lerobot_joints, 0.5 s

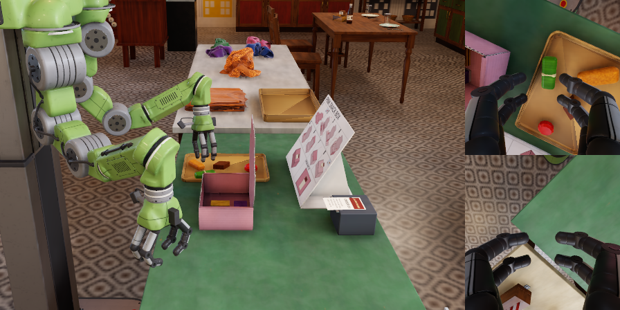R joints 47 -14 79 51 114 155 17, 366 -502 160, 0 0 -100, 64 76 0, 34, tips 18 -25 131, 18 25 130, -18 25 131, -18 -25 131. L joints 15 -26 56 86 130 151 40, 421 233 92, 8 -19 -98, -36 91 -20, 47, tips 19 31 146, 18 -32 146, -18 -32 146, -18 32 146. Torso joints 709. Base. Camera 516 -1437 797, 0 92 -39, 100 0 1
{"right_j1.pos": 46.9, "right_j2.pos": -14.4, "right_j3.pos": 79.2, "right_j4.pos": 50.6, "right_j5.pos": 114.0, "right_j6.pos": 155.0, "right_j7.pos": 17.2, "right_grip.pos": 27, "right_thumb_x.pos": 18.4, "right_thumb_y.pos": -25.1, "right_thumb_z.pos": 131.1, "right_index_x.pos": 18.4, "right_index_y.pos": 24.7, "right_index_z.pos": 130.4, "right_middle_x.pos": -18.4, "right_middle_y.pos": 24.8, "right_middle_z.pos": 130.7, "right_ring_x.pos": -18.4, "right_ring_y.pos": -25.0, "right_ring_z.pos": 130.6, "left_j1.pos": 14.6, "left_j2.pos": -26.1, "left_j3.pos": 56.3, "left_j4.pos": 85.8, "left_j5.pos": 130.4, "left_j6.pos": 150.8, "left_j7.pos": 40.1, "left_grip.pos": 37, "left_thumb_x.pos": 18.5, "left_thumb_y.pos": 31.5, "left_thumb_z.pos": 146.3, "left_index_x.pos": 18.4, "left_index_y.pos": -31.7, "left_index_z.pos": 146.4, "left_middle_x.pos": -18.4, "left_middle_y.pos": -31.6, "left_middle_z.pos": 146.1, "left_ring_x.pos": -18.4, "left_ring_y.pos": 31.7, "left_ring_z.pos": 145.8, "t1.pos": 709.1, "forward.pos": 0.0, "left.pos": 0.0, "turn_left.pos": 0.0}

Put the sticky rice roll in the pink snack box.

{"right_j1.pos": 46.9, "right_j2.pos": -14.4, "right_j3.pos": 79.2, "right_j4.pos": 50.7, "right_j5.pos": 114.0, "right_j6.pos": 155.0, "right_j7.pos": 17.2, "right_grip.pos": 27, "right_thumb_x.pos": 18.4, "right_thumb_y.pos": -25.1, "right_thumb_z.pos": 131.1, "right_index_x.pos": 18.4, "right_index_y.pos": 24.4, "right_index_z.pos": 130.5, "right_middle_x.pos": -18.4, "right_middle_y.pos": 24.1, "right_middle_z.pos": 130.8, "right_ring_x.pos": -18.4, "right_ring_y.pos": -25.1, "right_ring_z.pos": 130.5, "left_j1.pos": 14.3, "left_j2.pos": -22.2, "left_j3.pos": 44.4, "left_j4.pos": 88.5, "left_j5.pos": 138.4, "left_j6.pos": 139.9, "left_j7.pos": 47.7, "left_grip.pos": 33, "left_thumb_x.pos": 18.5, "left_thumb_y.pos": 30.2, "left_thumb_z.pos": 146.3, "left_index_x.pos": 18.4, "left_index_y.pos": -29.5, "left_index_z.pos": 146.4, "left_middle_x.pos": -18.4, "left_middle_y.pos": -30.5, "left_middle_z.pos": 146.1, "left_ring_x.pos": -18.4, "left_ring_y.pos": 30.5, "left_ring_z.pos": 145.8, "t1.pos": 709.1, "forward.pos": 0.2, "left.pos": 0.0, "turn_left.pos": 0.0}
